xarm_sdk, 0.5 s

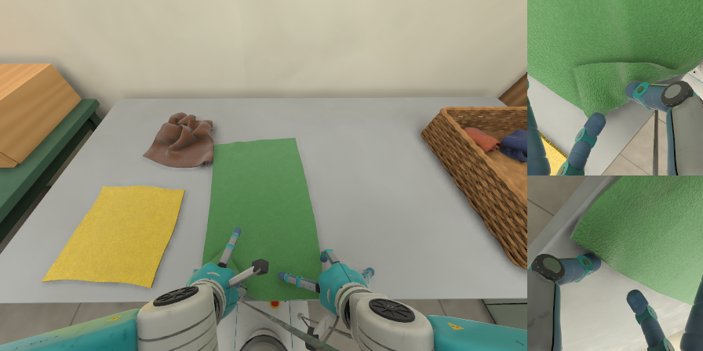R 215 -135 30, 46 1 -89, 89 3 46, 36, tips 0 -25 123, 96 0 109, 0 24 123, -93 0 111. L 201 84 50, 35 2 -94, -28 -95 -13, 29, tips 0 21 123, 96 0 109, 0 -21 123, -92 0 112. Base. Head 0 54. Camera 148 0 484, 58 0 -81, 0 -100 0
right.set_servo_cartesian([214.7, -134.6, 30.1, 152.7, 0.6, 91.9])
right.set_gripper_position(244)
right.move_thumb(0.0, -25.2, 123.4)
right.move_index(95.8, 0.0, 108.9)
right.move_middle(0.0, 24.4, 123.3)
right.move_ring(-93.4, 0.0, 111.1)
left.set_servo_cartesian([201.2, 84.4, 49.8, -172.4, -18.8, -18.7])
left.set_gripper_position(196)
left.move_thumb(0.0, 21.1, 123.1)
left.move_index(96.0, 0.0, 108.8)
left.move_middle(0.0, -21.3, 122.9)
left.move_ring(-91.9, 0.0, 112.3)
base.move(0.0, 0.0, 0.0)
head.move(-0.1, 54.4)

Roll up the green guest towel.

right.set_servo_cartesian([208.2, -134.6, 31.0, 154.2, 0.5, 92.0])
right.set_gripper_position(298)
right.move_thumb(0.0, -29.2, 123.4)
right.move_index(95.6, 0.0, 109.5)
right.move_middle(0.0, 29.4, 123.2)
right.move_ring(-96.3, 0.0, 108.2)
left.set_servo_cartesian([198.6, 88.1, 49.8, -171.6, -20.1, -19.6])
left.set_gripper_position(302)
left.move_thumb(0.0, 29.1, 123.0)
left.move_index(96.8, 0.0, 108.3)
left.move_middle(0.0, -28.9, 122.9)
left.move_ring(-96.0, 0.0, 108.4)
